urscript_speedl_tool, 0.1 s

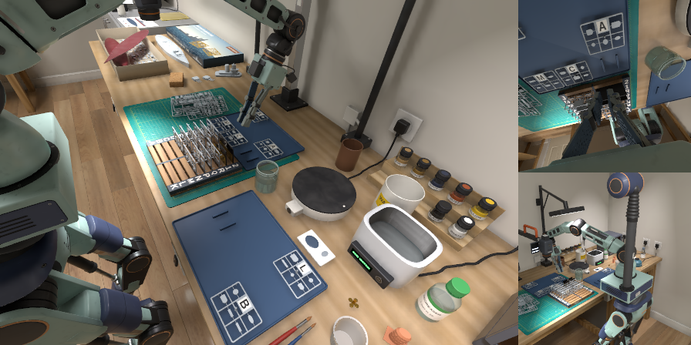R -18 422 696, -38 89 -23, 52 0 -85, 14. Base. Camera 1338, 4 68 73, 100 -6 0

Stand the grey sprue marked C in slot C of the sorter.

speedl(in_tool([0.055, -0.129, 0.115, 0.00, 0.00, 0.00]), a=5)
rq_move(229)
set_base([0.003, 0.002, 0.00])
